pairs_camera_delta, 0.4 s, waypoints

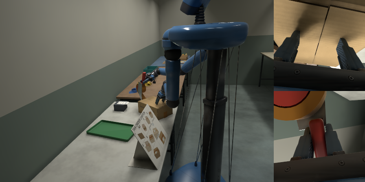R 58 -93 2086, -77 52 -37, 61 42 -67, 26. L 219 103 1959, -22 74 63, -80 24 -56, 74. Base. Camera 850, -7 -95 -30

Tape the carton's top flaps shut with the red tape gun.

R: position x=+3 y=+30 z=+5 rotation rx=-1.2 ry=+0.4 rz=-0.9 grip=-14 | L: position x=-3 y=+13 z=+2 rotation rx=-0.4 ry=-0.1 rz=+0.4 grip=+1 | base forward=+1 left=+0 turn_left=+0.0
